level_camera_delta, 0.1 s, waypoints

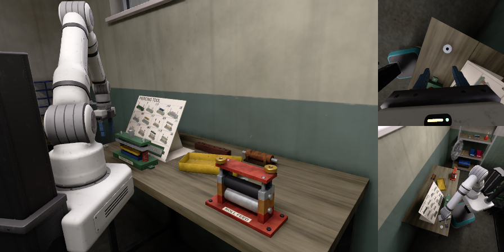R -427 306 1134, -1 100 0, 29 0 96, 57. Base. Camera 402, -1 25 97, 100 5 0

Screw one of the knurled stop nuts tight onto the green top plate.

R472532534500486498500 B500500500
